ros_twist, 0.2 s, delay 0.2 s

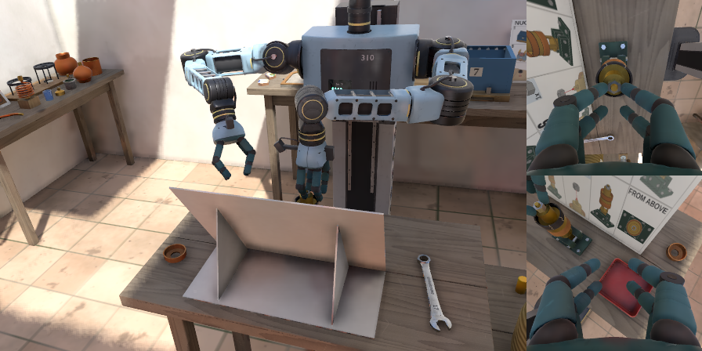R 449 -247 958, 47 33 -82, 58 -82 0, 36, tips 19 -26 131, 19 26 131, -19 26 131, -19 -26 131. L 479 -35 944, 0 0 -100, -100 5 0, 16, tips 19 16 131, 19 -16 131, -19 -17 131, -19 16 131. Base. Camera 1336 197 1503, -80 -34 -50, -34 94 -9

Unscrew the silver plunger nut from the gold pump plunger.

right_twist: {linear: {x: 0.000, y: 0.000, z: 0.000}, angular: {x: 0.00, y: 0.00, z: 0.00}}
right_gripper: {position: 0.036}
right_thumb: {thumb_x: 0.000, thumb_y: 0.000, thumb_z: 0.000}
right_index: {index_x: 0.000, index_y: 0.000, index_z: 0.000}
right_middle: {middle_x: 0.000, middle_y: 0.000, middle_z: 0.000}
right_ring: {ring_x: 0.000, ring_y: 0.000, ring_z: 0.000}
left_twist: {linear: {x: -0.035, y: -0.012, z: 0.001}, angular: {x: 0.00, y: 0.00, z: 1.93}}
left_gripper: {position: 0.000}
left_thumb: {thumb_x: 0.000, thumb_y: -0.022, thumb_z: -0.012}
left_index: {index_x: 0.000, index_y: 0.042, index_z: -0.020}
left_middle: {middle_x: 0.000, middle_y: 0.042, middle_z: -0.019}
left_ring: {ring_x: 0.000, ring_y: -0.041, ring_z: -0.018}
cmd_vel: {linear: {x: 0.000, y: 0.000}, angular: {z: 0.00}}
